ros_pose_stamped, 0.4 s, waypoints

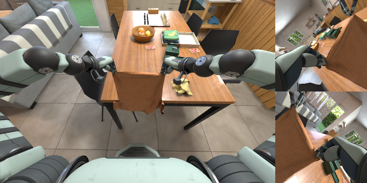R 492 -130 966, 23 20 -95, 84 46 30, 0, tips 12 35 104, 18 42 105, 3 41 106, -11 39 102. L 497 122 966, 22 -21 -95, -84 46 -30, 0, tips 13 -36 105, 19 -45 106, 3 -39 105, -10 -38 102. Base. Head 0 55. Camera 126 0 1320, 57 0 -82, 0 -100 0
right_pose: {position: {x: 0.4922, y: -0.1298, z: 0.9664}, orientation: {x: 0.499, y: 0.852, z: 0.149, w: 0.051}}
right_gripper: {position: 0.0000}
right_thumb: {thumb_x: 0.0121, thumb_y: 0.0351, thumb_z: 0.1035}
right_index: {index_x: 0.0180, index_y: 0.0421, index_z: 0.1054}
right_middle: {middle_x: 0.0031, middle_y: 0.0409, middle_z: 0.1061}
right_ring: {ring_x: -0.0108, ring_y: 0.0386, ring_z: 0.1025}
left_pose: {position: {x: 0.4969, y: 0.1219, z: 0.9665}, orientation: {x: -0.499, y: 0.853, z: -0.148, w: 0.045}}
left_gripper: {position: 0.0000}
left_thumb: {thumb_x: 0.0132, thumb_y: -0.0360, thumb_z: 0.1055}
left_index: {index_x: 0.0188, index_y: -0.0451, index_z: 0.1064}
left_middle: {middle_x: 0.0033, middle_y: -0.0390, middle_z: 0.1052}
left_ring: {ring_x: -0.0103, ring_y: -0.0381, ring_z: 0.1020}
base: {forward: 0.0000, left: 0.0000, turn_left: 0.000}
head: {pan: 0.000, tilt: 0.961}

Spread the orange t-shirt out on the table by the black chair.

right_pose: {position: {x: 0.5419, y: -0.1290, z: 0.9386}, orientation: {x: 0.497, y: 0.858, z: 0.125, w: 0.040}}
right_thumb: {thumb_x: 0.0174, thumb_y: 0.0679, thumb_z: 0.0836}
right_index: {index_x: 0.0151, index_y: 0.0192, index_z: 0.0922}
right_middle: {middle_x: 0.0045, middle_y: 0.0281, middle_z: 0.0983}
right_ring: {ring_x: -0.0108, ring_y: 0.0388, ring_z: 0.1024}
left_pose: {position: {x: 0.5464, y: 0.1213, z: 0.9376}, orientation: {x: -0.509, y: 0.850, z: -0.129, w: 0.036}}
left_thumb: {thumb_x: 0.0182, thumb_y: -0.0766, thumb_z: 0.0808}
left_index: {index_x: 0.0145, index_y: -0.0174, index_z: 0.0919}
left_middle: {middle_x: 0.0047, middle_y: -0.0274, middle_z: 0.0979}
left_ring: {ring_x: -0.0103, ring_y: -0.0383, ring_z: 0.1019}
base: {forward: 0.0000, left: -0.0003, turn_left: 0.000}
